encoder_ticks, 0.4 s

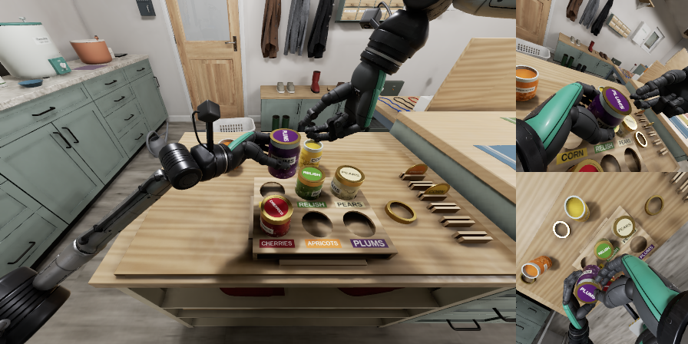R joints 140 50 -112 98 128 -80 133, 510 -107 267, 0 84 -55, 6 -54 -84, 13, tips 15 33 124, 24 61 125, 6 61 125, -10 41 65, -22 39 59. L joints 47 35 -40 123 44 -46 88, 507 -56 197, 1 -94 -35, -100 -1 -1, 65, tips 15 -10 124, 20 -90 125, 4 -90 126, -13 -89 122, -27 -86 109. Torso joints 183. Base. Head 0 30. Camera 179 0 435, 75 0 -66, 0 -100 0
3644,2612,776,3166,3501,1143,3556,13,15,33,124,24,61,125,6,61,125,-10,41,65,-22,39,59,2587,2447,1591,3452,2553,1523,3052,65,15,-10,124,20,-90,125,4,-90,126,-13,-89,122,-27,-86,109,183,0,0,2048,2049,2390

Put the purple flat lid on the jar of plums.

3646,2623,778,3165,3500,1132,3548,13,15,33,124,24,61,125,6,61,125,-10,41,66,-22,39,59,2588,2448,1592,3454,2553,1522,3053,51,17,-41,119,20,-70,125,4,-80,124,-13,-86,122,-27,-86,109,183,0,0,2048,2049,2390
